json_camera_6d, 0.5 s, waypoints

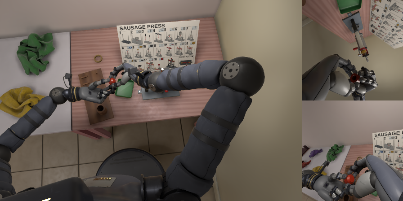R -154 -85 866, -78 39 49, -17 -88 44, 22, tips 15 25 125, 24 62 126, 6 62 126, -10 40 66, -21 39 60. L -168 -74 874, 80 -41 -44, -58 -37 -72, 18, tips 15 -29 124, 24 -62 125, 6 -61 125, -10 -43 56, -22 -42 51. Base. Camera 1869, 0 -27 -96
{"right": {"position": [-0.154, -0.085, 0.866], "rotation": [-0.606, -0.256, -0.753, -0.168, -0.884, 0.436], "gripper": 0.022, "thumb": [0.015, 0.025, 0.125], "index": [0.024, 0.062, 0.126], "middle": [0.006, 0.062, 0.126], "ring": [-0.010, 0.040, 0.066], "little": [-0.021, 0.039, 0.060]}, "left": {"position": [-0.168, -0.074, 0.874], "rotation": [-0.137, -0.833, 0.536, -0.584, -0.369, -0.723], "gripper": 0.018, "thumb": [0.015, -0.029, 0.124], "index": [0.024, -0.062, 0.125], "middle": [0.006, -0.061, 0.125], "ring": [-0.010, -0.043, 0.056], "little": [-0.022, -0.042, 0.051]}, "base": [0.000, 0.000, 0.000]}

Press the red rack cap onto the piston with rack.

{"right": {"position": [-0.154, -0.084, 0.866], "rotation": [-0.606, -0.256, -0.753, -0.169, -0.884, 0.436], "gripper": 0.004, "thumb": [0.017, 0.048, 0.117], "index": [0.022, 0.051, 0.122], "middle": [0.006, 0.051, 0.121], "ring": [-0.010, 0.040, 0.063], "little": [-0.020, 0.039, 0.057]}, "left": {"position": [-0.168, -0.074, 0.874], "rotation": [-0.138, -0.833, 0.536, -0.584, -0.369, -0.723], "gripper": 0.002, "thumb": [0.016, -0.042, 0.121], "index": [0.023, -0.055, 0.123], "middle": [0.006, -0.054, 0.122], "ring": [-0.010, -0.043, 0.056], "little": [-0.021, -0.041, 0.052]}, "base": [0.000, 0.000, 0.000]}
